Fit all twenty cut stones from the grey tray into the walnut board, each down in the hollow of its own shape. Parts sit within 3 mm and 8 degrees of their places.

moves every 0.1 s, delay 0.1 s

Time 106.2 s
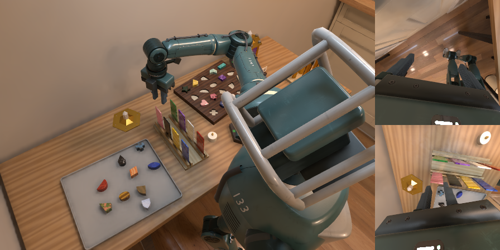C551 R473686425500600500582500442029e544645455 L473675237501600500510500599110e530624189

R461505450500497500500e444502485
R462506451500497501500e447502481
R462508450500497501500
R463510451500497500500
R463513451499497500500
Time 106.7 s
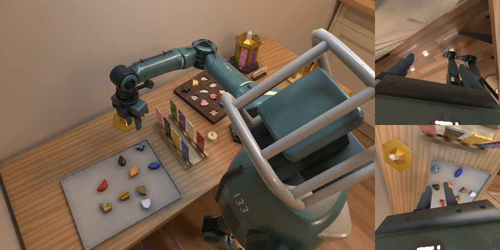C551 R452690397500600500585500447029e513647445 L473675237501600500510500599110e530625189

R463517452499497501500
R464521453500497501500
R466527455500497500500
R468533459500496501500e471510461
R474542466500496501500
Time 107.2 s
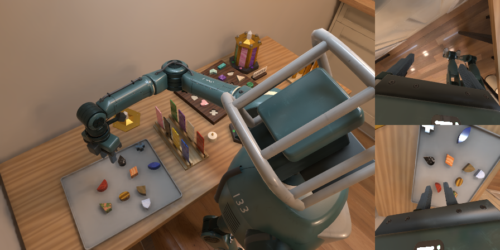C551 R433701370501600500588499452029e490652424 L473675237501600500510500599110e530624189

R480547475500497501500
R487543485
R494532495499498501500
R498518500
R500506501
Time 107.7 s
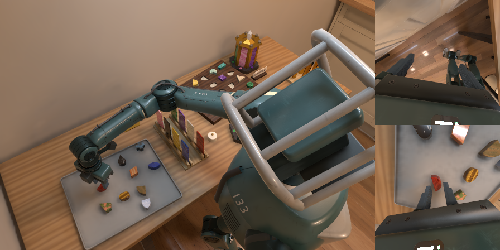C551 R426722360500600500590500456029e483661409 L473675237501600500510500599110e530625189

R500500500500500500500
hold
hold
R500505501
R501510501
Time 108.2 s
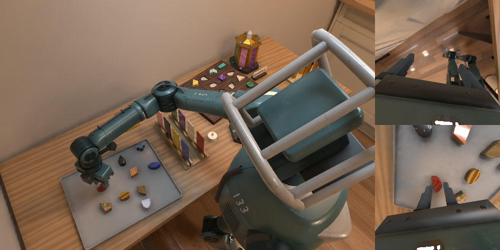C551 R426723360500600500590500456029e483662409 L473675237501600500510500599110e530625189

R501511501
R500509501500500500470
hold
R500501500
hold
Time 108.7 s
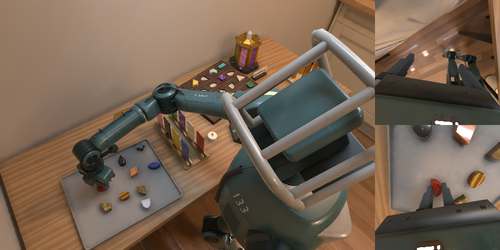C551 R426727361500600500590500456021e484664409 L473675237501600500510500599110e530625189

R500499500
R500490500
R501479501e499487504
R503466504500495500500
R508456509500490500500
